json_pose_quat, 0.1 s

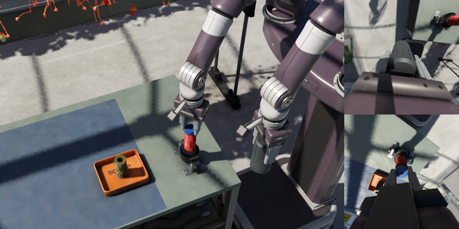R 491 6 169, -1 0 -100, -61 79 1, 34. L 384 230 265, -1 0 -100, -11 -99 0, 59. Base. Camera 935 814 1278, -28 -60 -75, -91 42 0
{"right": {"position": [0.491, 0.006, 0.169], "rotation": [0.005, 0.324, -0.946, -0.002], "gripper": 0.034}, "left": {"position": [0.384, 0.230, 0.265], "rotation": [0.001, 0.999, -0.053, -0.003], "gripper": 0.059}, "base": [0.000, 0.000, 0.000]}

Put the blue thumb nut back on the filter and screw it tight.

{"right": {"position": [0.492, 0.006, 0.170], "rotation": [0.003, 0.321, -0.947, 0.001], "gripper": 0.019}, "left": {"gripper": 0.045}}
